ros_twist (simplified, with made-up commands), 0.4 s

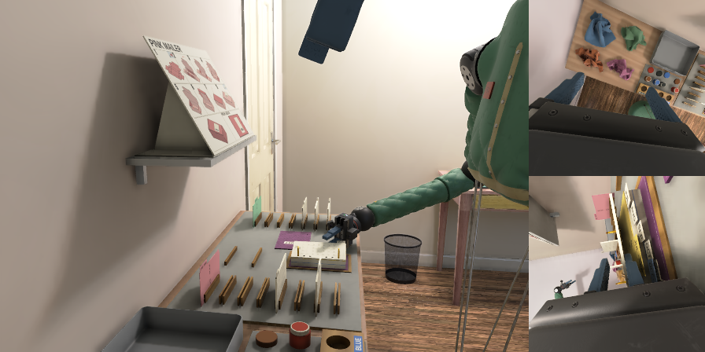R 519 -290 70, 64 75 -15, -2 -18 -98, 28. L 586 762 604, 36 2 -93, 4 -100 0, 110. Base. Camera 599 1050 573, 9 -97 -21, -100 -9 -1

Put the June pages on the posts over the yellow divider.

right_twist: {linear: {x: -0.008, y: -0.024, z: 0.000}, angular: {x: 0.00, y: 0.00, z: 0.00}}
right_gripper: {position: 0.028}
left_twist: {linear: {x: 0.000, y: 0.000, z: 0.000}, angular: {x: 0.00, y: 0.00, z: 0.00}}
left_gripper: {position: 0.110}
cmd_vel: {linear: {x: 0.000, y: 0.000}, angular: {z: 0.000}}
